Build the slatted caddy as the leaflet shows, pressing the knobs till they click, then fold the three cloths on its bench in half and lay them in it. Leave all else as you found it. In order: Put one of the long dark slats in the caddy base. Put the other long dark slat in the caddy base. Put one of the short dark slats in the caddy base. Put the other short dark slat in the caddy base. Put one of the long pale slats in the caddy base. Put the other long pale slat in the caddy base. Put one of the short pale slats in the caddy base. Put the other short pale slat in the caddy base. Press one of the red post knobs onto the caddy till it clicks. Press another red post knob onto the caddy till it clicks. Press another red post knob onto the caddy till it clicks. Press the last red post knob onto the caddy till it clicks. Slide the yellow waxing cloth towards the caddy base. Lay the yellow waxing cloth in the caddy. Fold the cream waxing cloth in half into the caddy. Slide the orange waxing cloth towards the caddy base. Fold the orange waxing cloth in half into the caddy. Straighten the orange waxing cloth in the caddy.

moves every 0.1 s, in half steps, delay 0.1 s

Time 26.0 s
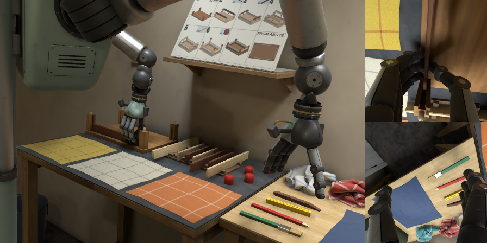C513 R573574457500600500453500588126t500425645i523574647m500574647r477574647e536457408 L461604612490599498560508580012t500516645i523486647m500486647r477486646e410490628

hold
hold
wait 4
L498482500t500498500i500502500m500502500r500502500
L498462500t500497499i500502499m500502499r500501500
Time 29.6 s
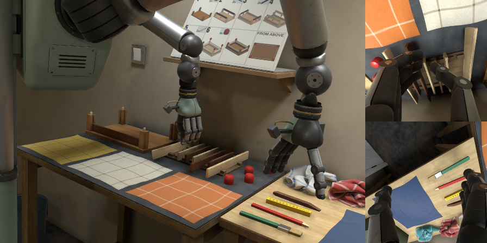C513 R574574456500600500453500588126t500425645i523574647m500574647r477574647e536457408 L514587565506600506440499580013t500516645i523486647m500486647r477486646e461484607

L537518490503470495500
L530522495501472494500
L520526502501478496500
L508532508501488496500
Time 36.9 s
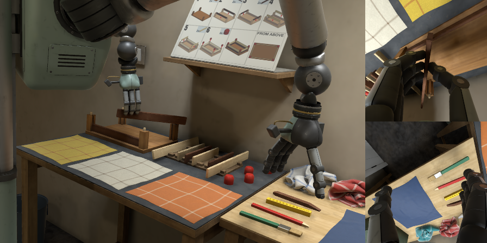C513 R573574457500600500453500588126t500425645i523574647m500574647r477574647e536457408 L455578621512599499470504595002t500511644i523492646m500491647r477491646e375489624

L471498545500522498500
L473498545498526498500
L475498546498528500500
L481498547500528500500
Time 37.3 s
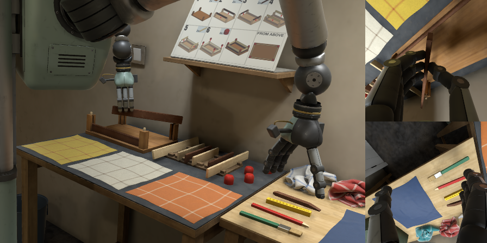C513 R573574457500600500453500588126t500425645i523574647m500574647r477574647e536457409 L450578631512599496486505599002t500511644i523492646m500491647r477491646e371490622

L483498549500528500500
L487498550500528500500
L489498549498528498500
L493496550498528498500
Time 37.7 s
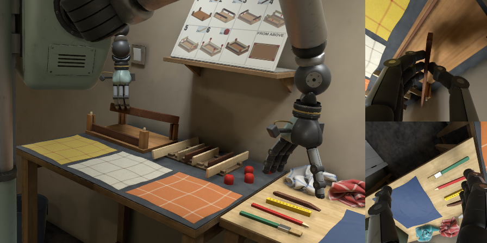C513 R573574457500600500453500588126t500425645i523574647m500574647r477574647e536457409 L446578642511599493507506600002t500511644i523492646m500491647r477491646e372490622

L494496552500528500500
L497498551500526500500
Re501502504 L501498551498528498500e544484514
L504498554498528498500
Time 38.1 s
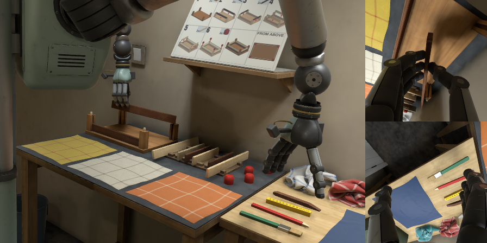C513 R573574457500600500453500588126t500425645i523574647m500574647r477574647e536457409 L445578653510599489528508596002t500511644i523492646m500491647r477491646e378489624

L508494557500526500500
L511500562500524500500
L518500566500524500500
L520502558500522500500
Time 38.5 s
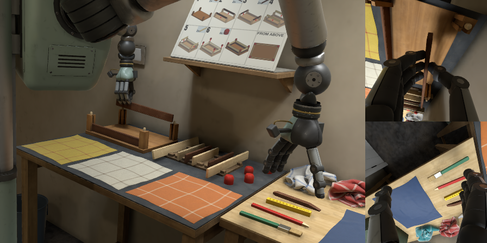C513 R573574457500600500453500588126t500425645i523574647m500574647r477574647e536457408 L448579669508599485549509587002t500511644i523492646m500491647r477491646e397485628

L518502545500518500500
L514508528502512498500
L509510514502506498500
L503506505
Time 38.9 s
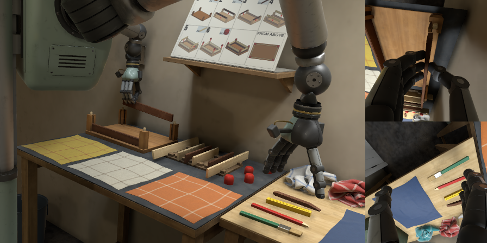C513 R574575457500600500453500588126t500425645i523574647m500574647r477574647e536457408 L452580677506599484559509581002t500511644i523492646m500491647r477491646e409486628

hold
hold
hold
hold
hold
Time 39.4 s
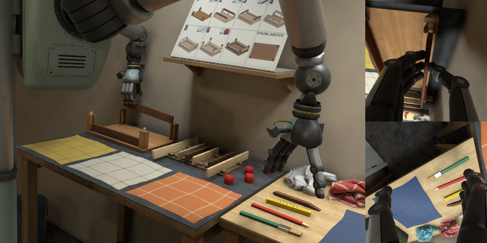C513 R573574457500600500453500588126t500425645i523574647m500574647r477574647e536457408 L452582678506599485559509580002t500511644i523492646m500491647r477491646e411486628

L499496494
hold
Lr500512495
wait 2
L497498495498500500500
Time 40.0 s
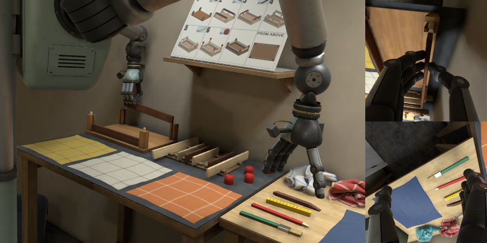C513 R573574457500600500453500588126t500425645i523574647m500574647r477574647e536457408 L452581678506599485559509580002t500511644i523492646m500491647r477491646e410486628

L497502495497500497500
L498506498
L498506498497500495500
L498504498
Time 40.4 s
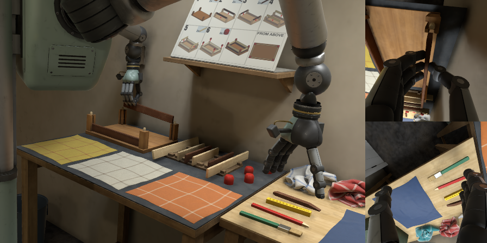C513 R573574457500600500453500588126t500425645i523574647m500574647r477574647e536457408 L452582678507598483559510580002t500511644i523492646m500491647r477491646e411487628

L497506497497500495500
L499506496
L499504496499498496500
L498504498499498496500
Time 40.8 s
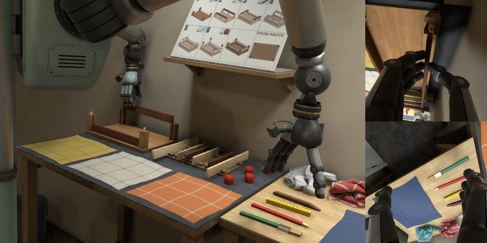C513 R573574457500600500453500588126t500425645i523574647m500574647r477574647e536457408 L452584678510598481559510580002t500511644i523492646m500491647r477491646e411489628

L497504497498500498500
L498504498
L498502498
L499502496i500509496r500512494
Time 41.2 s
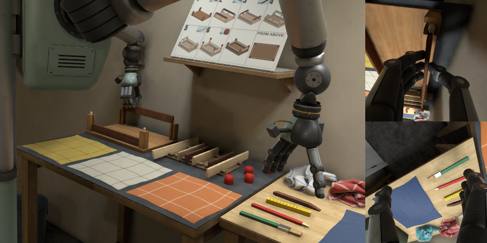C513 R573574457500600500453500588126t500425645i523574647m500574647r477574647e536457408 L452586678512597480559509580002t500511644i523492646m500491647r477491646e411490628

L499502496
L499504496
L499506496
L499508496
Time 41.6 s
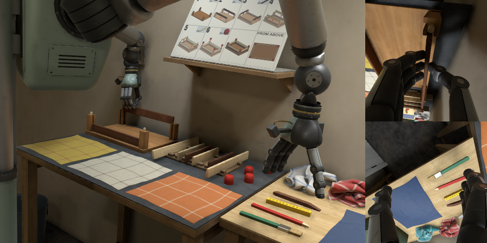C513 R573574457500600500453500588126t500425645i523574647m500574647r477574647e536457408 L452587678512597480559509580002t500511644i523491646m500491647r477491646e412491628

L498508498
L498508498
L497508497
L497508495
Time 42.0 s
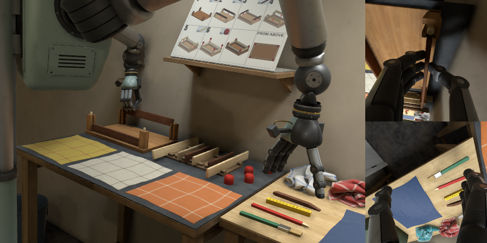C513 R573574457500600500453500588126t500425645i523574647m500574647r477574647e536457408 L452590678512597480559509580002t500511644i523491646m500491647r477491646e412492628

L499508496
L498508498
L498508498
L498508498
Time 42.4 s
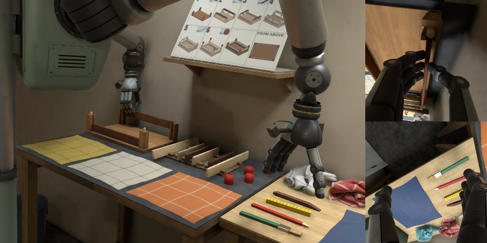C513 R573574457500600500453500588126t500425645i523574647m500574647r477574647e536457408 L452592678512597480559509580002t500511644i523491646m500491647r477491646e413493628

L499508496
L499508496
L499508496
L498510498
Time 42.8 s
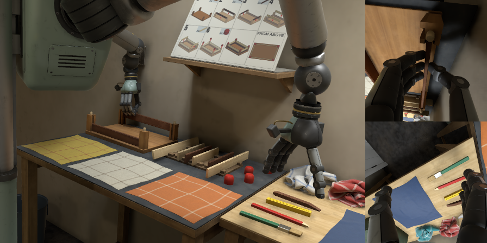C513 R573574457500600500453500588126t500425645i523574647m500574647r477574647e536457408 L452595678511597480559509580002t500511644i523491646m500491647r477491646e414495628

L498510498
L499508496
L499506496
L498508498
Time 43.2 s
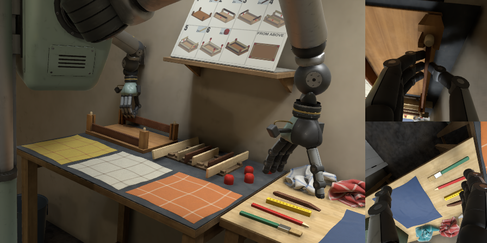C513 R573574457500600500453500588126t500425645i523574647m500574647r477574647e536457408 L452597678511597480559509580002t500511644i523491646m500491647r477491646e415496628

L498508498
L498508498
L499508496
L499508496
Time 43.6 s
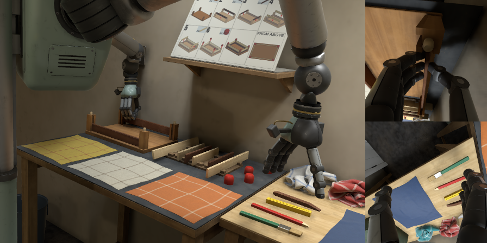C513 R573574457500600500453500588126t500425645i523574647m500574647r477574647e536457408 L452600678512597480559509580002t500511644i523491646m500491647r477491646e416498627

L499508496
L499508496
L498508498
L498506498
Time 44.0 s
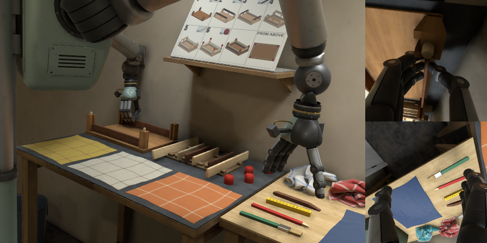C513 R573574457500600500453500588126t500425645i523574647m500574647r477574647e536457408 L452602678511597480559509580002t500511644i523491646m500491647r477491646e416499627

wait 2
Lt500485493i500507497m500510495r500510495
Lt500494497i500503499m500504498r500504498
Lt500501500i500499500m500499500r500499500
hold
Lt500501500i500499500m500499500r500499500
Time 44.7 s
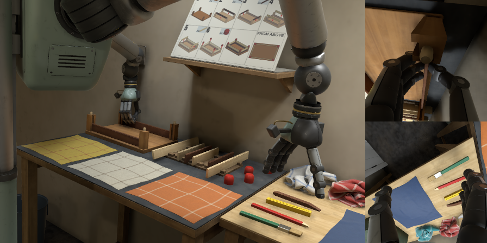C513 R573574457500600500453500588126t500425645i523574647m500574647r477574647e536457408 L452603678512597480559509580006t500513645i523490647m500489647r477489646e417500627

Li500499500m500499500r500499500
Lt500502500i500497500m500498500r500498500
Lt500505500i500495500m500494500r500496500
Lt500505500i500495500m500495500r500496500
Lt500503500
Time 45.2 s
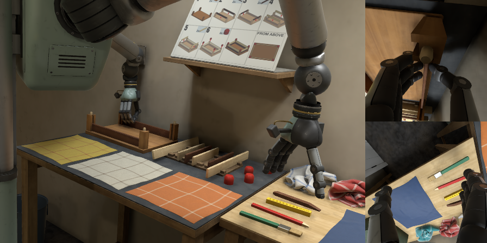C513 R573574457500600500453500588126t500425645i523574647m500574647r477574647e536457408 L452603678512597480559509580013t500516645i523486647m500485647r477486646e417500627

hold
Lr500499500
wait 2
L497482495505500497500t500499500i500501500m500501500
L497464493512500492500t500496499i500502499m500503499r500502500
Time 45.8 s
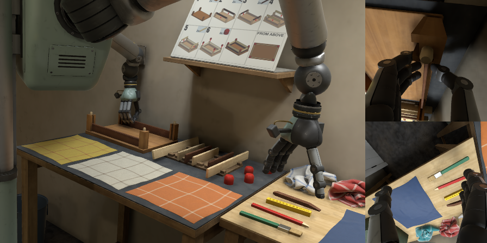C513 R574575457500600500453500588126t500425645i523574647m500574647r477574647e536457408 L452602678512598482559508580016t500518645i523484647m500484647r477484646e414499627

L494444488510500492500t500499500i500502500m500502500r500501500
L492430480507500495500t500498499m500502499
L493432470t500500501m500501500
L492442461500502500500m500499500
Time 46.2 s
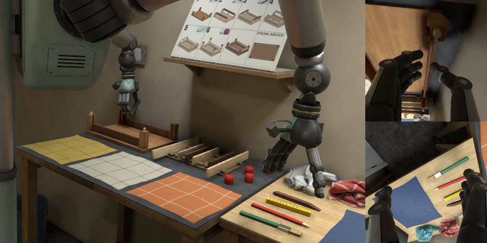C513 R573574457500600500453500588126t500425645i523574647m500574647r477574647e536457408 L451591675516598488559500580012t500516644i523486647m500486646r477485646e399492628

L494460455502510500500m500499500
L495478452505522503500
L497486442505528503500
L501490433505528503500
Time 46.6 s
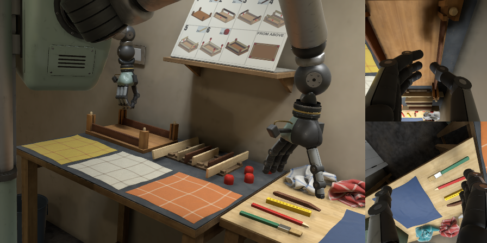C513 R573574457500600500453500588126t500425645i523574647m500574647r477574647e536457408 L450583664513599489570499572013t500516645i523486647m500485646r477485646e386489627

L505490425507528504500
L508490422507530504500
L512492421505528503500
L514494419505528505500
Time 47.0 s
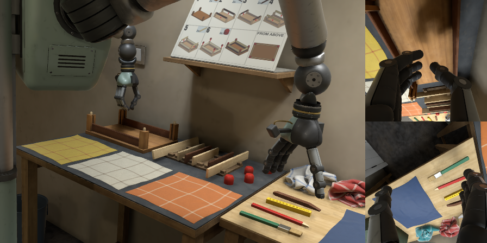C513 R573574457500600500453500588126t500425645i523574647m500574647r477574647e536457408 L451581650509599492582497557013t500516645i523486647m500485646r477485646e381489625

L518496420507530506500
L522496423507530504500e520490504
L524496430507528504500e529488507
L529498437507528504500e541490509
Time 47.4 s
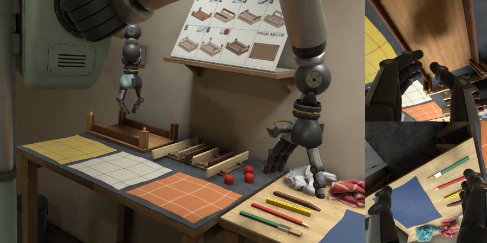C513 R573574457500600500453500588126t500425645i523574647m500574647r477574647e536457409 L455581633504600496593498537013t500516645i523486647m500485646r477485646e383488626

L530500439505530503500e547492509
L534498442505530503500
L536498442507530504500
L536500441507530504500
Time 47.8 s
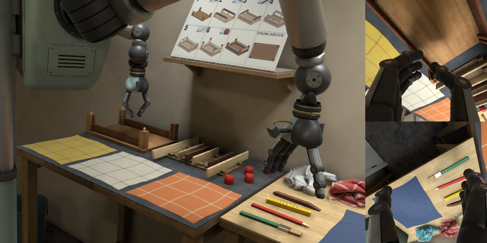C513 R573574457500600500453500588126t500425645i523574647m500574647r477574647e536457409 L464581618500600502599500512013t500516645i523486647m500485646r477485646e396485628

L538500441507530504500
L542500440507530504500
L544502440507530504500e594472493
L544502442507530504500e595468487
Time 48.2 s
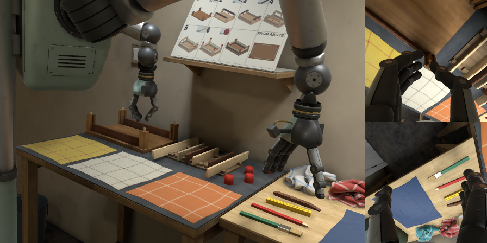C513 R573574457500600500453500588126t500425645i523574647m500574647r477574647e536457408 L473582605498600508599503489013t500516645i523486647m500485646r477485646e413482628

L545500447507530504500
L545504447507530504500
L546504449507530504500e598478467
L548504453507528504500e592474464
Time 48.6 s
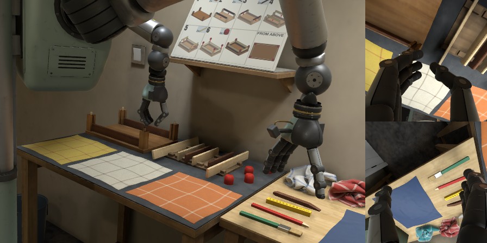C513 R574574456500600500453500588126t500425645i523574647m500574647r477574647e535458408 L482582595498599513595507469013t500516645i523486647m500485646r477485646e428480624

L549504458507526504500e582484463
L550506462505522503500
L559510466504516501500
L566514470502512500500
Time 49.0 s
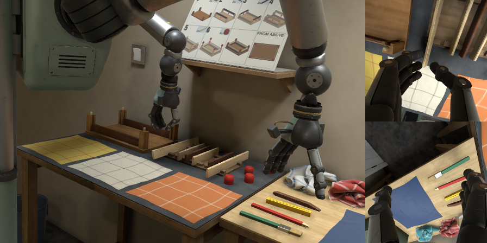C513 R574575456500600500453500588126t500425645i523574647m500574647r477574647e536457408 L496584585498598519587511452013t500516645i523486647m500485646r477485646e451477614

L569520475502510500500
L570524481502510500500
L564528490502510500500
L556532496502510500500
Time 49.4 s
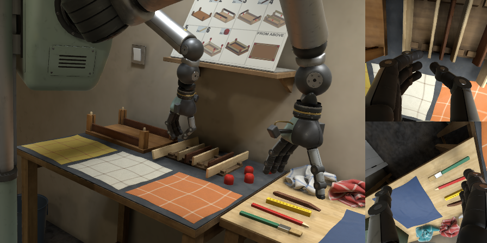C513 R574575456500600500453500588126t500425645i523574647m500574647r477574647e536457408 L510589581498598520583513446013t500516645i523486647m500485646r477485646e461479607

L540534503502508500500
L527534508502506498500
L516530512
L508526510
